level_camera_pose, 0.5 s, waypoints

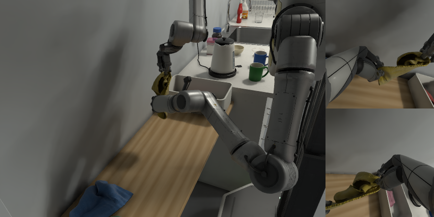R -17 482 1057, 0 100 0, -52 0 85, 0, tips 18 48 132, 25 64 136, 6 60 135, -11 56 131. L -31 563 918, 6 61 79, 100 0 -7, 0, tips 18 -47 133, 28 -58 135, 6 -57 135, -11 -52 131. Camera 818, -3 54 84, 100 6 0
R496620514500600500448500585000t500500500i500500500m500500500r500500500 L492641480506561579600500493000t500500500i500500500m500500500r500500500

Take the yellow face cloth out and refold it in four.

R498628516500600499426501568028t496479502i500510499m501514500r500518500 L488634476513576563598500480000t503471485i493517492m500511495
